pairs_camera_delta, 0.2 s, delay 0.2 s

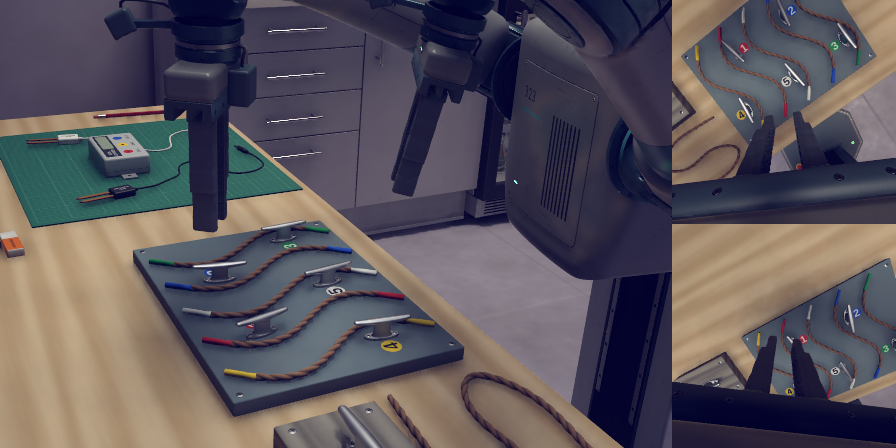R -131 -11 942, -5 91 41, 17 -39 90, 22. L 80 -54 1057, -25 88 40, 2 -41 91, 28. Camera 553, 5 -91 -41

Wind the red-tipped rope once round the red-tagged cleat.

R: position x=-2 y=+40 z=+18 | L: position x=-2 y=+41 z=+18
